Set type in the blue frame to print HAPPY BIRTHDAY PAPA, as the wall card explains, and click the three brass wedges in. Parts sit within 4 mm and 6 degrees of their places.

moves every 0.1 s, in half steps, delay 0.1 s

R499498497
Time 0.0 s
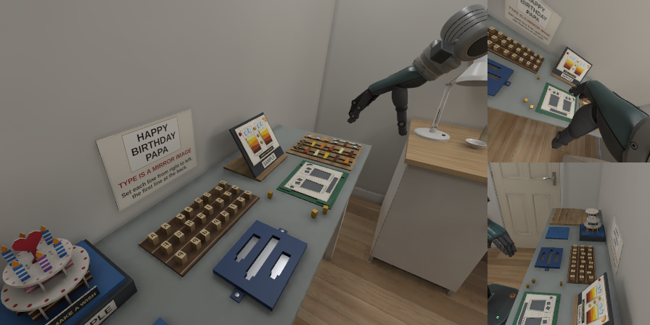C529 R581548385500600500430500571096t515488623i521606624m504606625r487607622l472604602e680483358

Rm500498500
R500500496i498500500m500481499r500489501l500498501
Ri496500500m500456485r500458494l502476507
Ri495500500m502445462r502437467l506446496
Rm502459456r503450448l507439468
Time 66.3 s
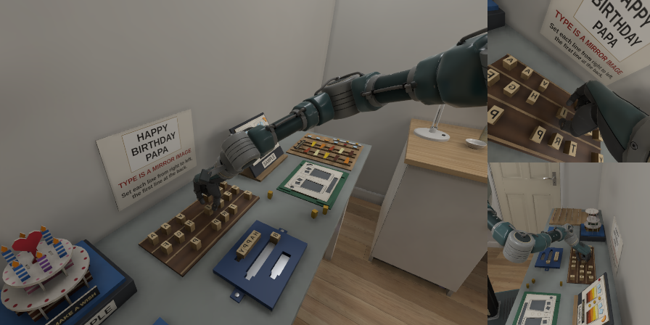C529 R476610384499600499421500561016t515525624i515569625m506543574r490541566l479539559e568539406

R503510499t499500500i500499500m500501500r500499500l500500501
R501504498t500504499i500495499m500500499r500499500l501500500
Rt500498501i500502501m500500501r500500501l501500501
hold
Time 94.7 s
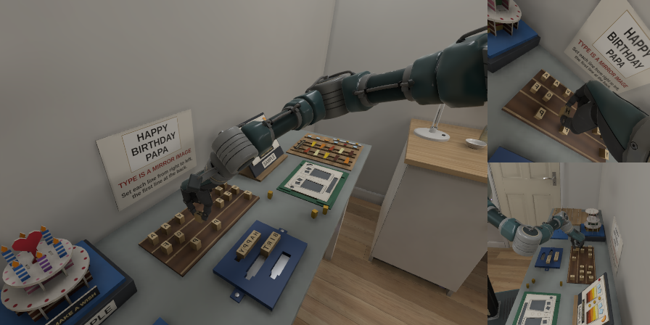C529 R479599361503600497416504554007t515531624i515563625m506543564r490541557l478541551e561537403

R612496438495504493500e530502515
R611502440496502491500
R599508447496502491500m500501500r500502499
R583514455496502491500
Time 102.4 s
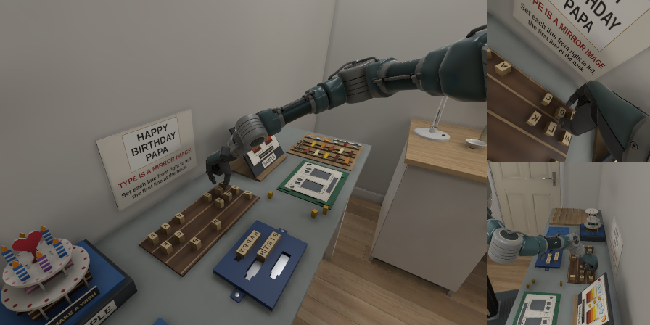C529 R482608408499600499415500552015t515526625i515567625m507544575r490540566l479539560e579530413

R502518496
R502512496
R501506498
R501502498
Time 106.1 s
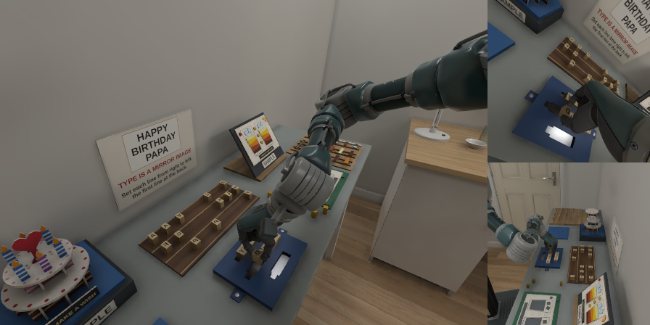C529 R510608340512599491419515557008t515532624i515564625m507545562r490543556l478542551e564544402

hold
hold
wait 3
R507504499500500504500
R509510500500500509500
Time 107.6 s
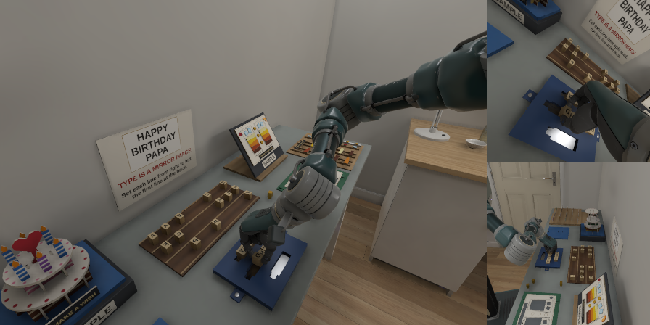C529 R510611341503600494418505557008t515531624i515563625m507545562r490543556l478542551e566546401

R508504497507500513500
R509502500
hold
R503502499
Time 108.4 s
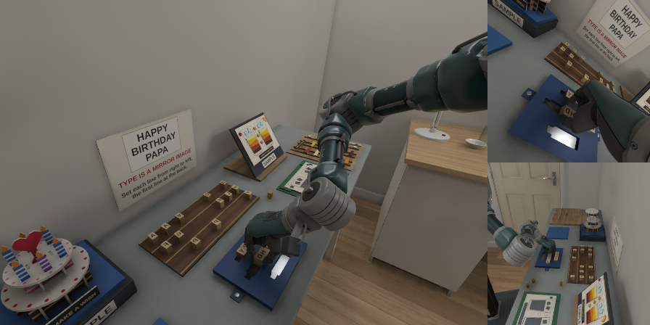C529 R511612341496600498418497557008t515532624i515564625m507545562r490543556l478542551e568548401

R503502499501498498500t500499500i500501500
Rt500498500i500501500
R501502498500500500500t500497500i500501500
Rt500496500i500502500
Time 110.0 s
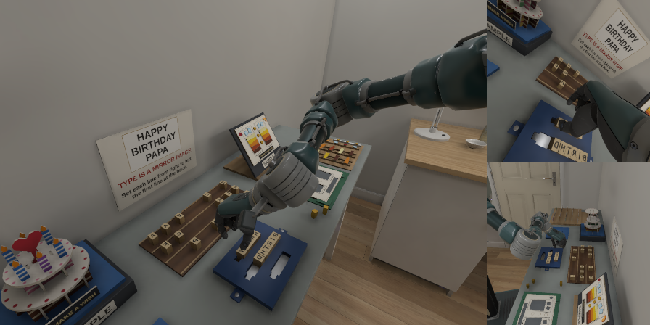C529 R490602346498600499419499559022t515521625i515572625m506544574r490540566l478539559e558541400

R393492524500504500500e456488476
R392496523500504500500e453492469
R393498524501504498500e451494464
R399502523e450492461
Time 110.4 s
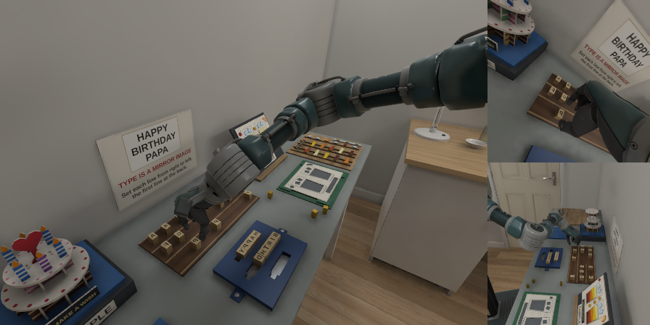C529 R467601352499600499421500561022t515521625i515572625m506544574r490540566l478539560e548539393

R404504521502504501500
R419508517
R435512514502502501500
R454518510
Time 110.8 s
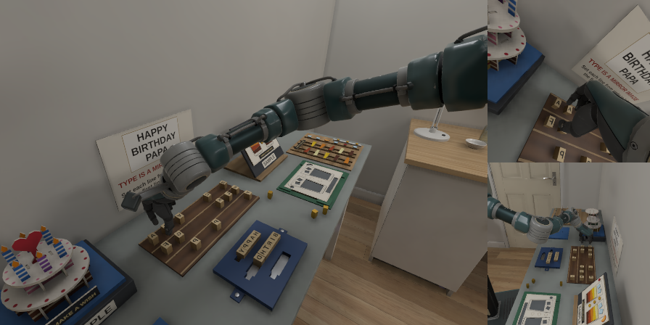C529 R449603356500600499422501563022t515521625i515572625m506544574r490540566l478539560e539538384

R472522506
R488516501
hold
hold
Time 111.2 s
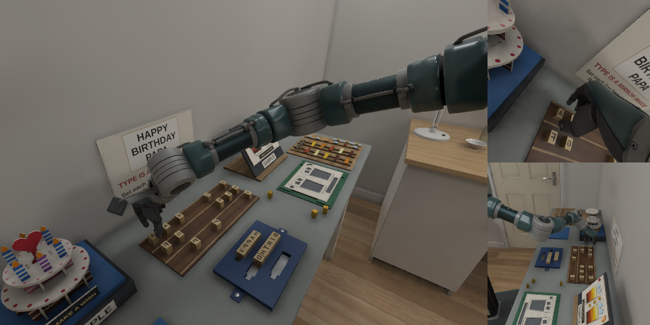C529 R445606357500600499422500563022t515521625i515572625m506544574r490540566l478539560e537540381

R503498499500502500500
hold
hold
hold
R500510496500498500500t500502500i500498500
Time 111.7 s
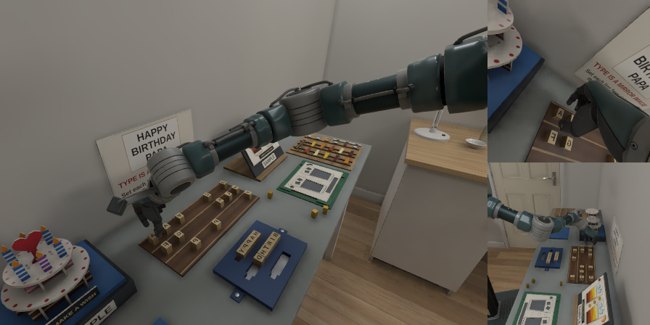C529 R445606358500600499423500564022t515521625i515572625m506544574r490540566l478539560e537540381

R497522496497498501500t500506499i500495499m500500499r500500499l500500499
R499528497t500503500i500498500m500500501r500500501l501500500
R501522498t500502500i500498500m500500501r500500501
R503516499t500505499i500495499m500500499r500500499l500500499
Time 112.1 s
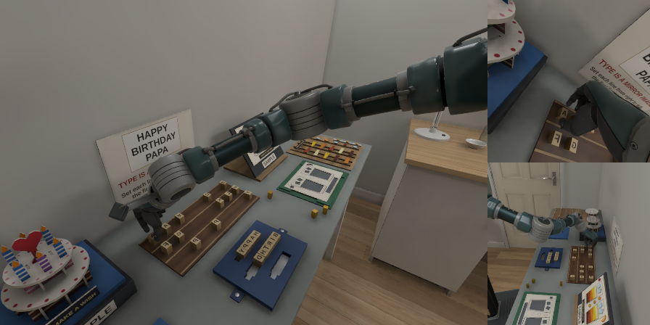C529 R445611357500600498422501563017t515525624i515570625m506543574r490540566l479539559e537542380

R501510498t500501500i500499500m500501500r500500499l500500501
Rt500505499i500496499m500500499l500500499
Rt500499501i500501501m500500501r500500501l500500501
Rt500502500i500498500
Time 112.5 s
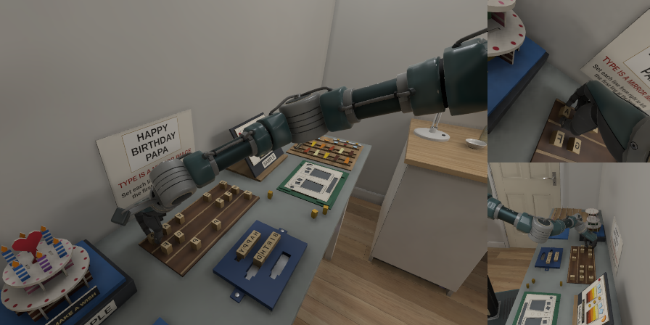C529 R445613357500600498422501563012t515529624i515566625m506544573r490540566l479539559e537543379

Rt500498500i500501500
Rt500502500i500498500
Rt500504500i500496500
Ri500497500
Rt500504500i500496500
Rt500503499i500497499r500500499l500500499
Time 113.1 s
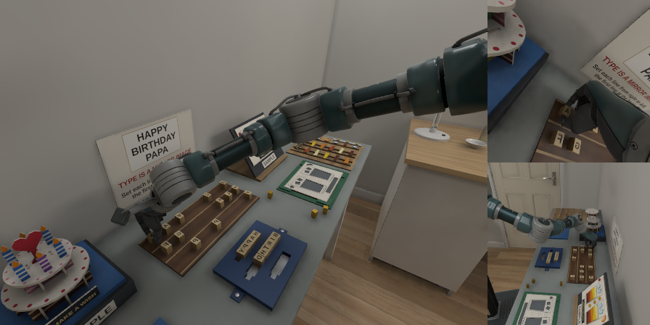C529 R445613357499600498422501563009t515531625i515565626m506543574r490540566l478539560e537543379

Rt501507498i501492498m500500498r500500497l501500498
Rt501511497i502489497m500500497l501500497
R504490497m500500497r500500497
R504478497t501511497i501489497m500500497r500500497l501500497e495484506
R501464498m500500497r500500497
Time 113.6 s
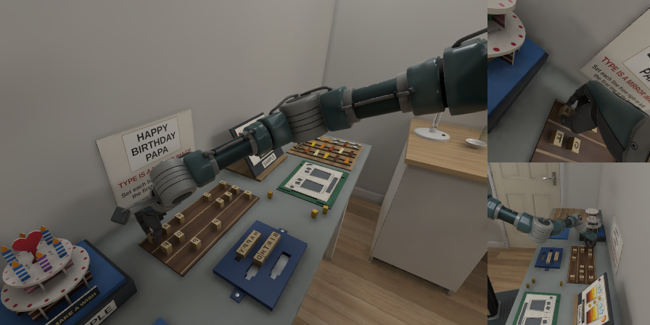C529 R445611357499600498422501563007t515531624i516564625m506544571r490540562l479539556e537541380

R504456497m500500497r500500497l501501498
R517458493501500498500m500500497r500500497l500500498
R534462486499498497500
R560474479497498496500m500500497r500501497l500500498
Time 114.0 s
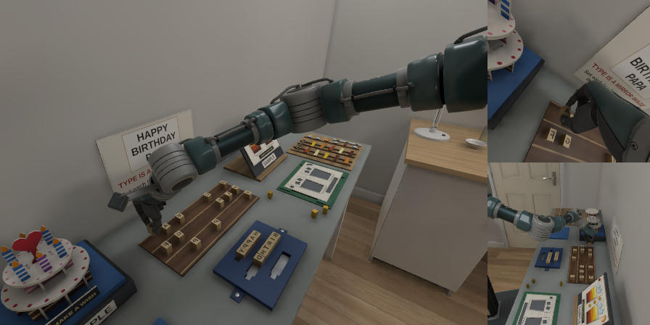C529 R448602356500600498422502562007t515531624i515563625m506544567r490540559l479539554e538538384

R583482473497498496500
R605488466496496494500m500500497e541498543
R619490460495496493500m500501498r499501499l500501499e545498543
R625496458496496491500e546504537
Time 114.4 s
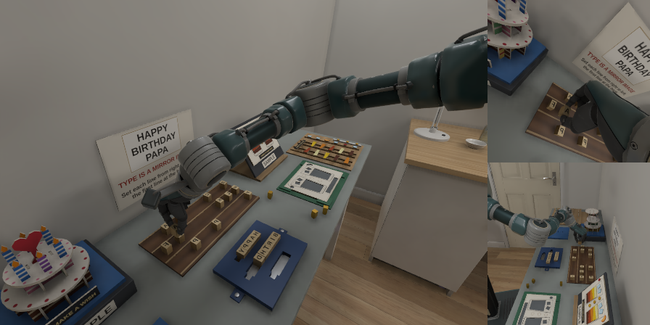C529 R469599350503600495421505561008t515531624i515564625m507544564r490541557l479540552e547538393

R626500459496496491500e545506532
R622504459495496493500m500501499r500502499l500501499
R614508461496496494500
R596512466496496494500
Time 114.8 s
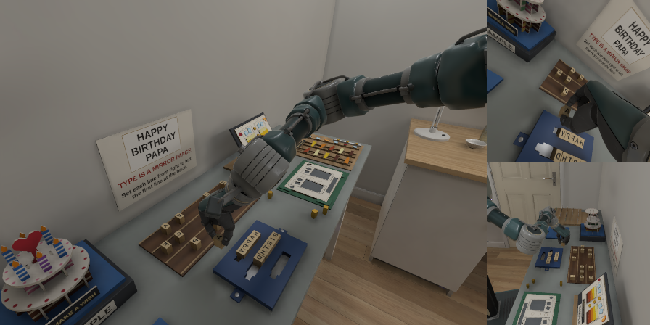C529 R494599341507599492419511558008t515531624i515564625m507545563r490543556l478541551e557540399

R577516472496498494500
R556524479498498495500e517510506
R536530487
R517530493
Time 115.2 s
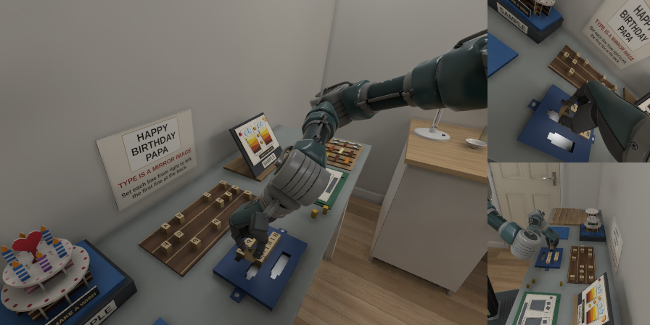C529 R507604337510599491419514557008t515531624i515564625m507546563r490543556l478541551e560543400

R509526496
R501518498
R501512498
hold
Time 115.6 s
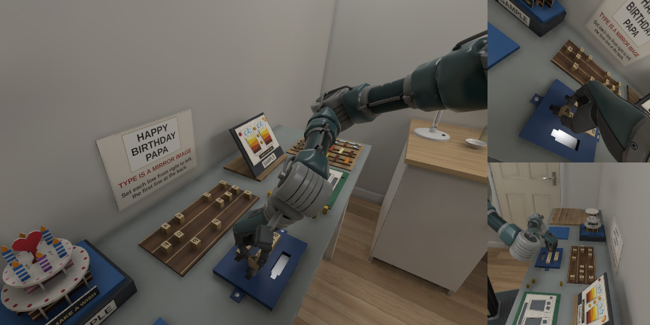C529 R507608337511599491419514557008t515531624i515564625m507546563r490543556l478541551e561545399

hold
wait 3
R503504499499500502500
R506508501498500504500
R506508501
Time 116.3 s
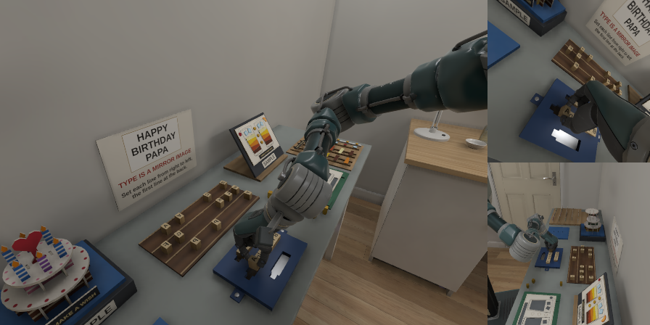C529 R508609337510599491419514557008t515531624i515564625m507546563r490543556l478541551e562546400

R502504501t500511497
R497502501
R495502502502500501500
R500504500504500505500
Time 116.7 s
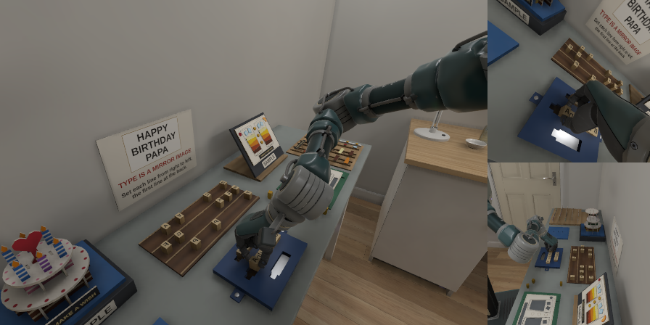C529 R508610338509599490419513556008t515531624i515563625m507546563r490543556l478541551e563546400

R504504497508500511500
R509506496510500516500
R509506496512500517500
R508506497508500511500
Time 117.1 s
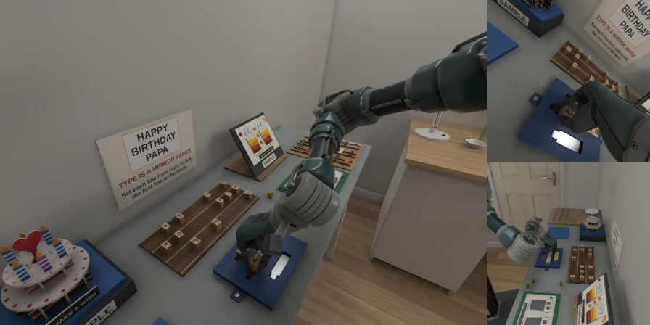C529 R508611338501600496418503557008t515531624i515563625m507546563r490543556l478541551e564548399

R505504498
hold
hold
hold
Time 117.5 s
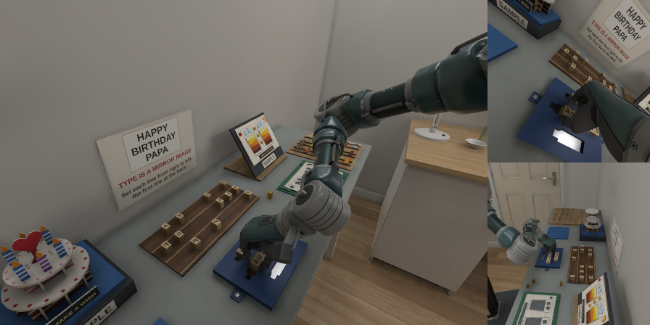C529 R509612338498600498418499557009t515531624i515563625m507546563r490543556l478541551e564549399

R503502499t500506499i501495499
Rt500499500i500499500
Ri500501500
Rt500498500i500501500
Rt500498500i500502500
Rt500497500i500503500
R502496496t500491500i500508500m500498503r500498504l500500502
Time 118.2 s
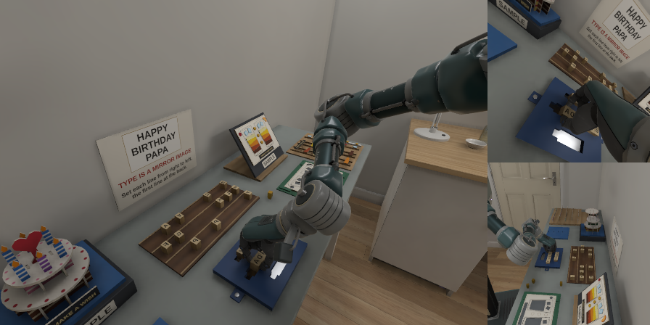C529 R509612338498600498418499557012t515529624i515565625m507546563r490543556l478541551e564549399

R502488496t500490500i500509500m500499506l500499503
R501476498t500493500i500506500r500498507l501498506e495486506
R502468501t500499500i500501500m500500506l500499503e495480509
R500466513i500498500m500500505r500500504
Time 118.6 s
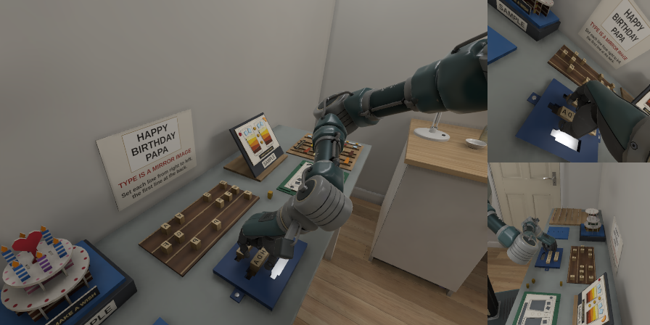C529 R509608338498600498418499557024t515520624i515574625m507544569r490541563l478540556e563547400

R500468531m500499505r500500502l500500502
R497474559r500500502
R497480581500498500500
R497486604r500500501l501500502e575440551
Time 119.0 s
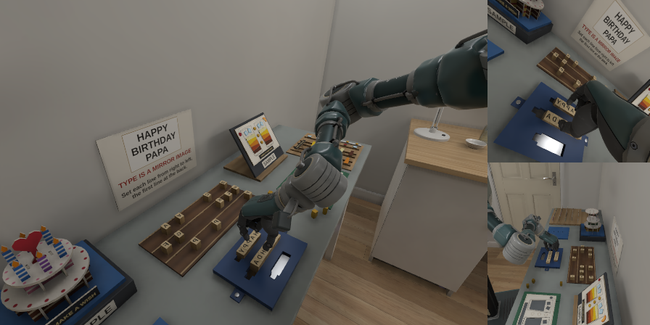C529 R508602350498600498417499556021t515521624i515572625m507543574r490541565l478540558e572539407

R496490619500496500500e584434547
R494492627e587438537
R495494625501498498500
R496500619501498498500
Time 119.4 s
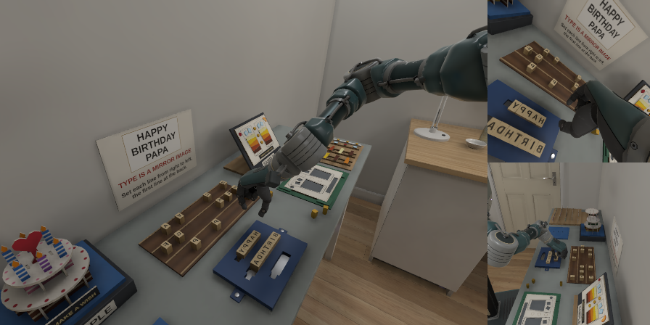C529 R507601377499600499416500555021t515521624i515572625m507543574r490541566l479540559e589527415

R495504612500496500500
R496506597
R497510577
R498520553
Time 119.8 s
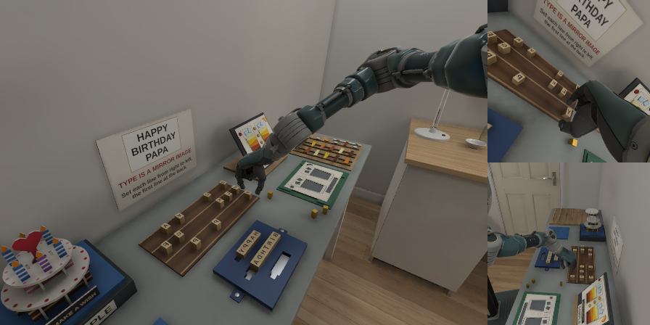C529 R506602398499600498415500553021t515521624i515572625m507543574r490541566l479540559e598522417

R499524533
R502516514
hold
hold
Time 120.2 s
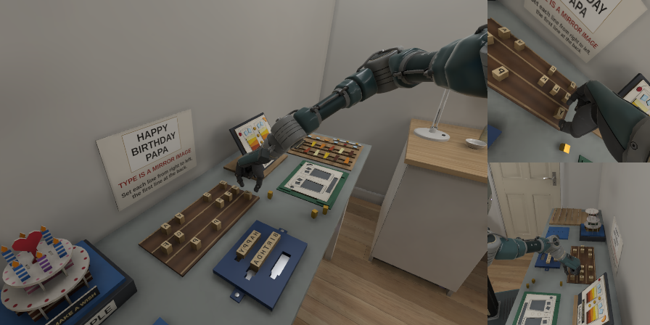C529 R506606403499600498415500553021t515521624i515572625m507543574r490541566l479540559e598522417

hold
hold
R497510496503498499500t500505500i500496500
R496520495503496499500t500504499i500496499
R496524495t500502500i500498500
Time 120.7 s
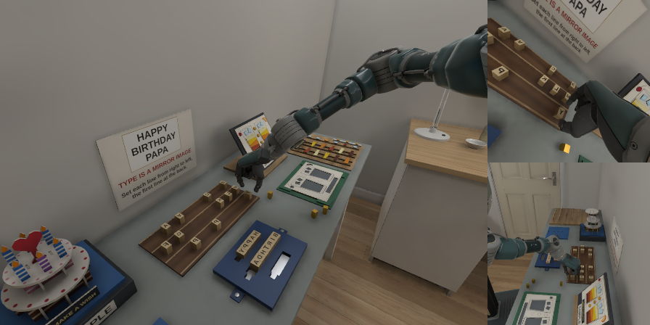C529 R506607403499600499415500552018t515524624i515570625m507543574r490541566l479540559e597523416

R499522497t500501500i500499500
R502516496t500505499i500495499m500500499r500500499l500500499
R502510496t500499500i499500500m500500501r500500501l500499500
R501504498t500503499i500496499m499500500r500500499
